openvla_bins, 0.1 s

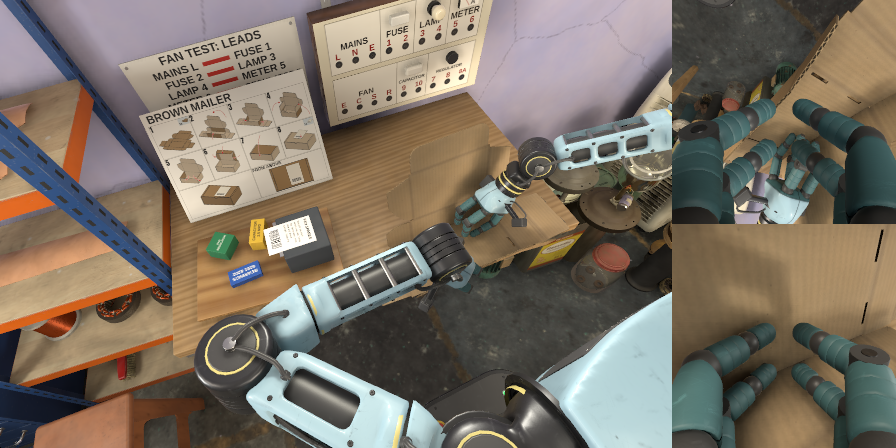R 317 6 869, -39 62 68, -87 -1 -49, 12, tips 19 -14 131, 19 14 131, -19 14 131, -19 -14 131. L 233 94 718, 37 24 90, -80 -42 44, 12, tips 19 14 131, 19 -14 131, -19 -14 131, -19 14 131. Base. Camera 1559, -12 -56 -82

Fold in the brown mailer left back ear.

128 128 128 128 128 128 62 128 128 128 128 128 128 128 128 128 128 128 128 124 128 131 120 131 116 26 128 128 128 128 128 128 128 128 128 128 128 128 128 128 128
